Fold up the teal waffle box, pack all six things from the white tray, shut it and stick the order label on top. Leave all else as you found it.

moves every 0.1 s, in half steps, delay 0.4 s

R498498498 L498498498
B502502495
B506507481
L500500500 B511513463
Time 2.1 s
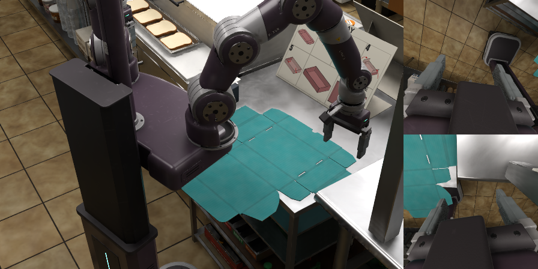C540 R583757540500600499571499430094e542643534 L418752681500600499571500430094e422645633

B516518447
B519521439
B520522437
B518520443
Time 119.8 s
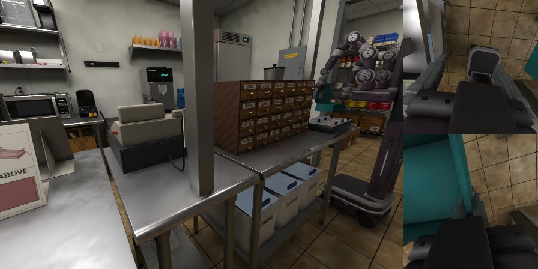C517 R864566706489598518586500551013e881445670 L764537645493599511586500550094e794421609

B505500503
B505500500
B510500500
B517500500
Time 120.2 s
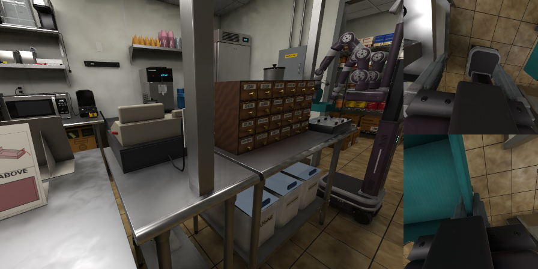C517 R852565713488598517583500556013e871445678 L756537645492599511583500556094e788421612

B523500500
B529500500
B534500500
B540500500
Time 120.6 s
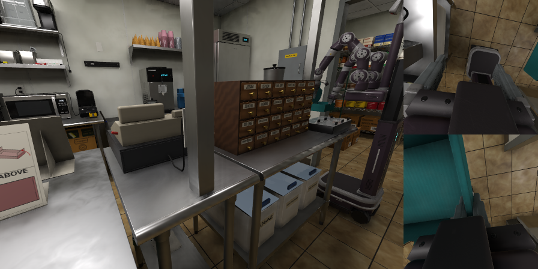C517 R850565716487598518583500556013e868445682 L754536648492599511583500556094e786421616

B545500500
B549500500
B553500500
B558500500
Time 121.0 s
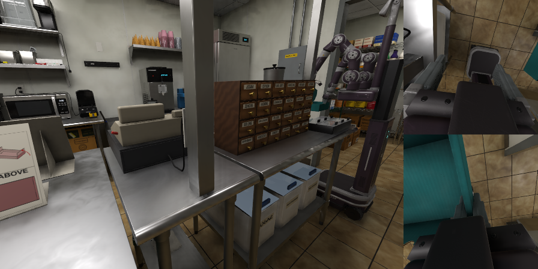C517 R842565728488598517583500556013e860445694 L746537660492599511583500556094e778421627

B562500500
B565500500
B567500500
B569500500
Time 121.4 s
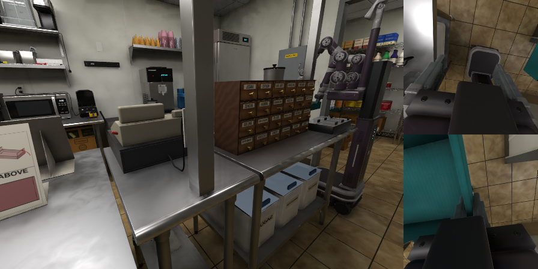C517 R829565746488598517583500556013e848445712 L733537678492599511583500556094e765421646

B571500500
B573500500
B573500500
B574500500
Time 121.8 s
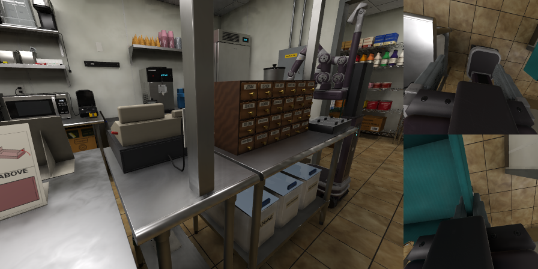C517 R813565770488598517583500556013e832445735 L717537702492599511583500556094e749421669

B573500500
B573500500
B571500500
B570500500
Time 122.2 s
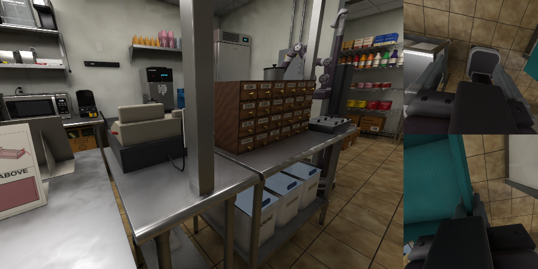C517 R796565795488598517583500556013e815445761 L700537727492599511583500556094e732421694

B567500500
B565500500
B562500500
B558500500
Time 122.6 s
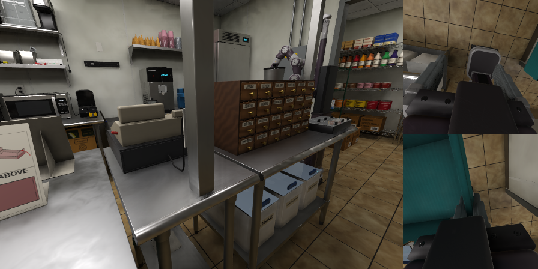C517 R779565820488598517583500556013e798445786 L683537752492599511583500556094e715421719

B554500500
B550500500
B545500500
B540500500
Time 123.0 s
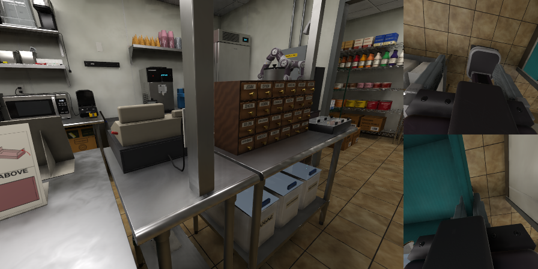C517 R766565840488598517583500556013e786445803 L670537772492599511583500556094e703421736

B535500500
B530500500
B524500500
B518500500
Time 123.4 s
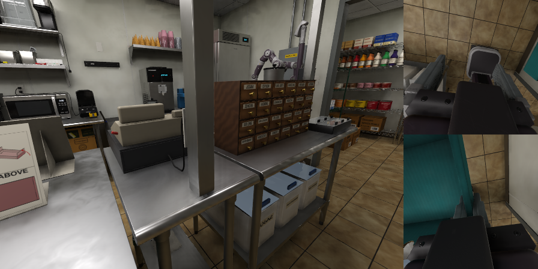C517 R754565857488598517583500556013e774445820 L658537789492599511583500556094e691421754

B511500500
B506500500
B503500502
B506500507
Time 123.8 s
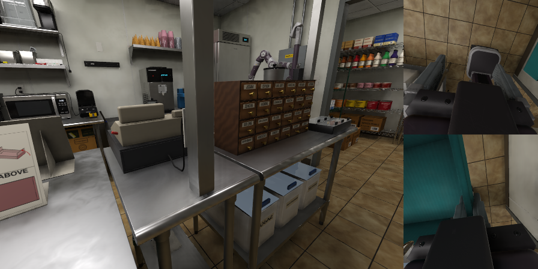C517 R747565867488598517583500556013e767445831 L651537799492599511583500556094e684421765

B511500514
B518500520
B524500527
B529501533
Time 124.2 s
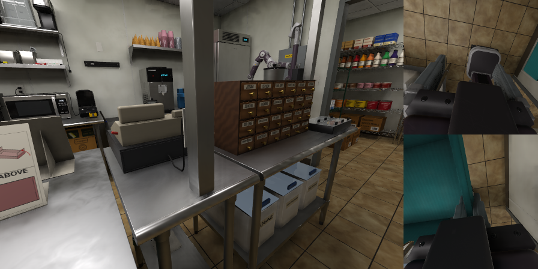C517 R745565868487598517582500557013e764445834 L650536800492599511582500557094e682421767

B534501539
B539502545
B544502551
B549503556
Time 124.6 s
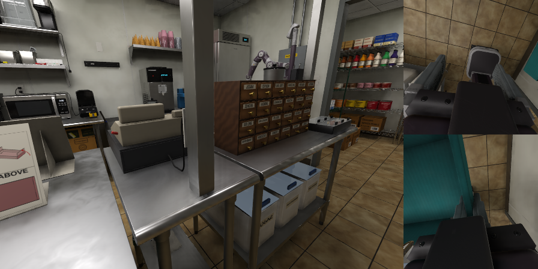C517 R731565876486598516578500563013e753445843 L641537800491599510578500563094e676421770

B553503561
B557503566
B561503570
B564504573
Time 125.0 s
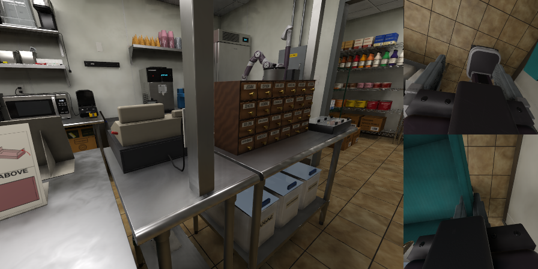C517 R708565884484598514569500572013e736445853 L628536798490599509569500572094e667421772

B567505576
B569505579
B571505581
B572506583
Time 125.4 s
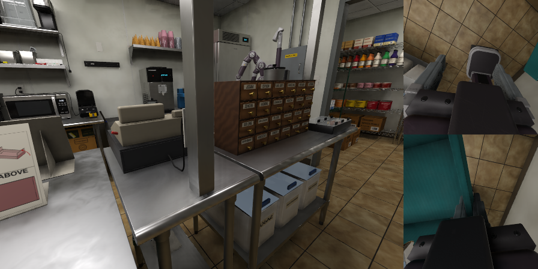C517 R663565893482598510551501586013e694445870 L604536791488599507552500586094e647421775

B573506584
B573506585
B574506585
B573506584
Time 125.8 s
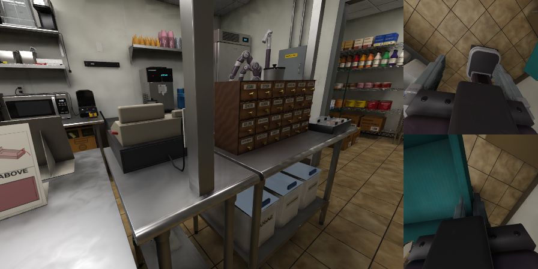C517 R614566891480598506530501596013e650445876 L581537778487599504530500595094e627421772

B573505584
B571505582
B569505580
B567505577
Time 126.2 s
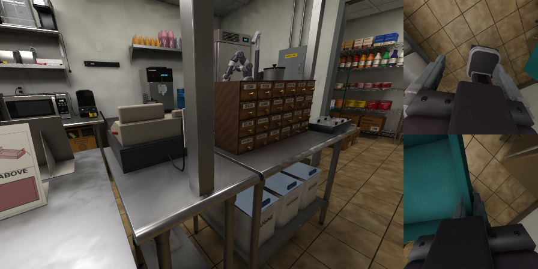C517 R572565879479598501508501600013e616445873 L564537762486599501509500600094e612421766

B565504574
B562504571
B558504567
B554503562
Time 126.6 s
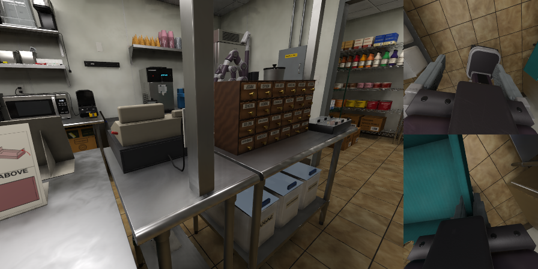C517 R524566852479598496481500598013e563445855 L548537737487599497482500598094e591421753

B550503557
B546502553
B541502547
B536501541
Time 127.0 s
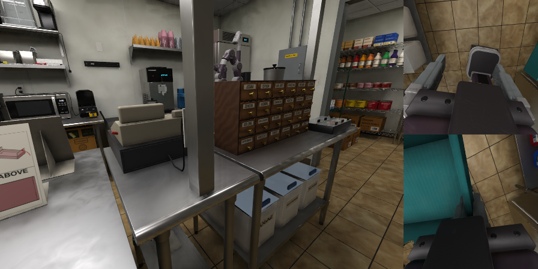C517 R495566824481598492462500593013e532445835 L540537716488599495463500593094e580421740

B530501535
B525501529
B519501522
B514500516
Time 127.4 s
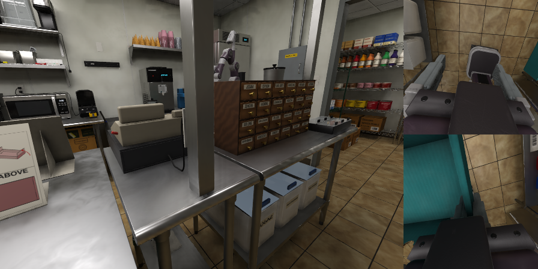C517 R477566801482598489450500586013e513445817 L538537700488599493450500587094e574421730

B508500509
hold
hold
hold
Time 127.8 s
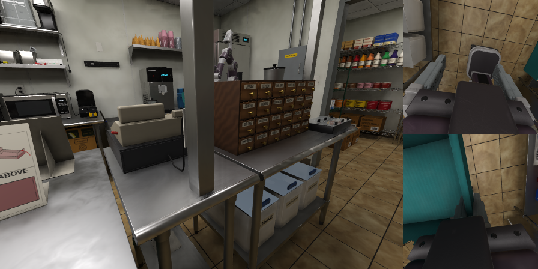C517 R470565789483598488444500583013e505445808 L538537692489599492444500583094e571421725

hold
hold
R500498500
B501500500
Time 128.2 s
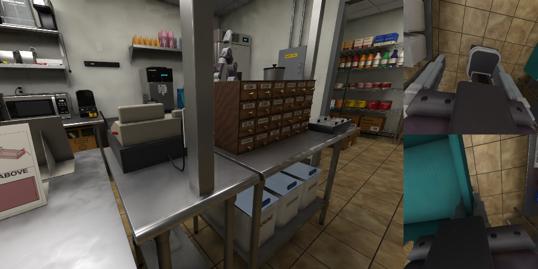C517 R470565788483598488443500582013e504445807 L538537692489599492444500583094e571421724

B504500500
B508500500
B513500500
R498500498 B517499500
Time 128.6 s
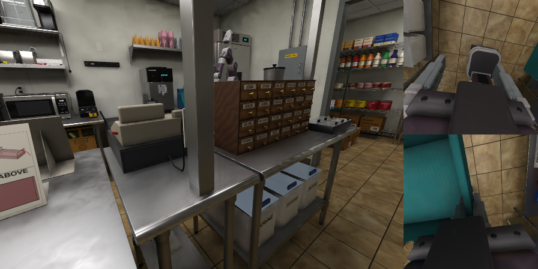C517 R470565788483598488443500582013e504445807 L538537692489599492444500583094e571421724

B520499500
B523499500
B527500500
B531500500
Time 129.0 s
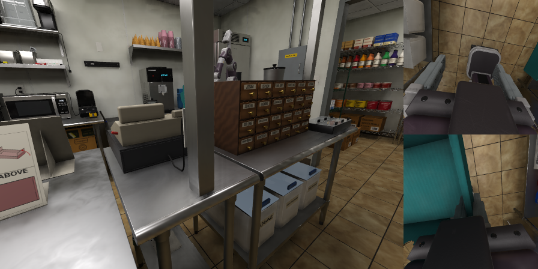C517 R466565785483598488443500582013e500445804 L534537689489599492444500583094e566421721

B534499500
B538499499
B541499499
B544499500
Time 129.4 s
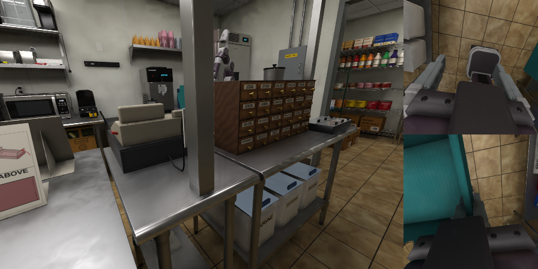C517 R458565780483598488443500582013e493445800 L526536684489599492444500583094e560421717

B547499500
B551499500
B554498500
B556498500
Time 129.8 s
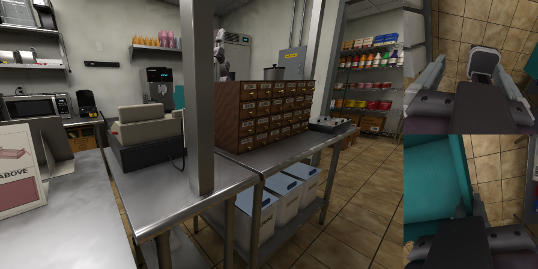C517 R442565770483598488443500582013e476445789 L510537674489599492444500583094e543421706

B558499499
B561499499
B563498500
B565498500
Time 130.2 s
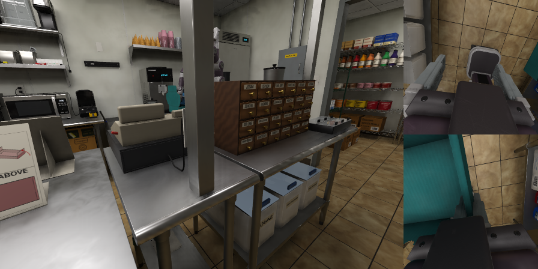C517 R426565759483598488443500582013e462445780 L494537663489599492444500583094e529421697

B567499500
B570499499
B571498499
B572498500
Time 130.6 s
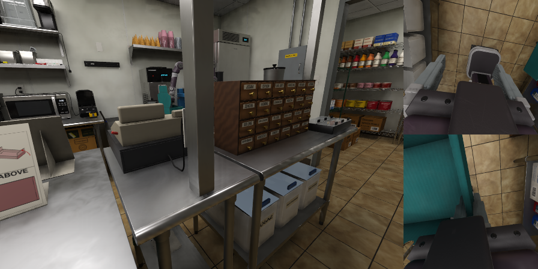C517 R401565744483598488443500582013e435445762 L469537648489599492444500583094e502421680

B573498500
B575498499
B576498499
B576498500
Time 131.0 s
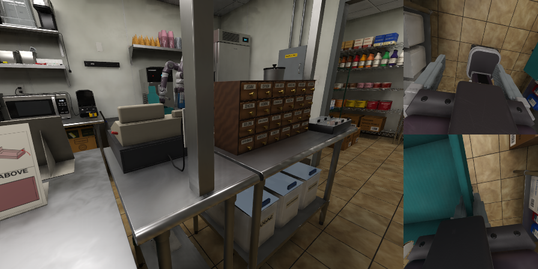C517 R379565730483598488444500583013e417445750 L447537633489599492444500583094e483421667

B577498500
B577498500
B577499500
B576499499
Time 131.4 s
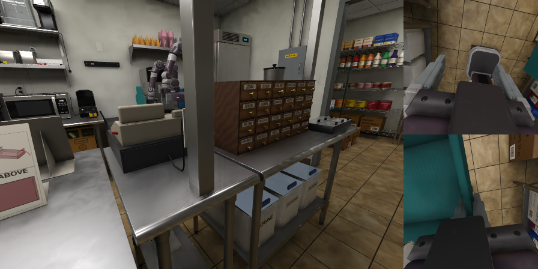C517 R352565713483598488444500583013e390445733 L420537616489599492444500583094e456421650

B576498499
B576498500
B576498500
B575498499
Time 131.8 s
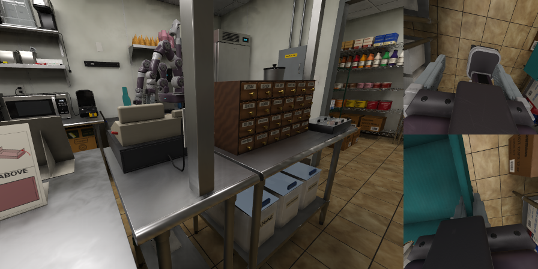C517 R322566693483598488444500583013e356445711 L389537596489599492444500583094e422421628

B574498499
B572498500
B570498500
B569498500
